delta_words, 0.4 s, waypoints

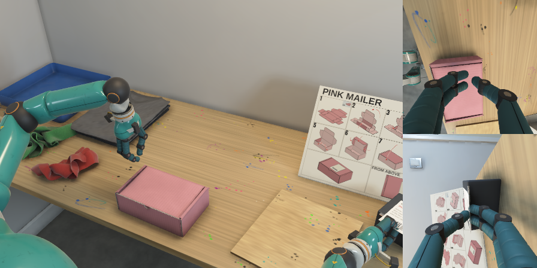R 460 876 803, 76 19 63, -14 98 -12, 0, tips 0 -8 145, 12 6 146, -12 6 146. L -228 795 1052, 9 99 11, 61 -14 78, 5, tips 0 12 145, 12 -11 147, -12 -10 147. Base. Camera 954, -2 57 82, 100 4 0

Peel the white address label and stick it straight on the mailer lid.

R right 1 up 7t500505495i500494497m500495497 L right 0 open 1t500501500i500500500m500500500 B500500500
